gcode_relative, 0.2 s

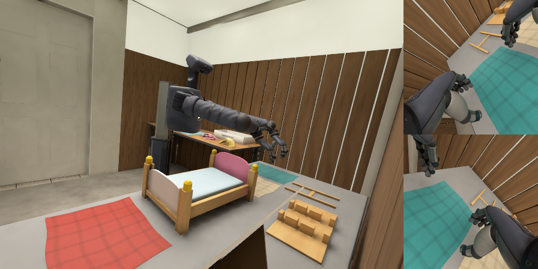R 578 14 98, 0 -1 -100, 94 -34 0, 59, tips 15 10 124, 21 84 126, 4 84 125, -12 85 122, -28 87 109. L 680 187 110, 0 0 -100, -71 70 0, 60, tips 15 -10 125, 21 -84 126, 4 -84 125, -13 -85 122, -27 -87 109. Base. Camera 376 -1168 390, -18 97 -16, 97 20 13

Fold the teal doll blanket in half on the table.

T1 G91 G1 X0.9 Y3.1 Z-31.8 A-0.1 B-0.3 C-0.3 S59.7
T2 G91 G1 X5.5 Y-10.4 Z-37.2 A-0.1 B0.3 C-4.0 S59.7
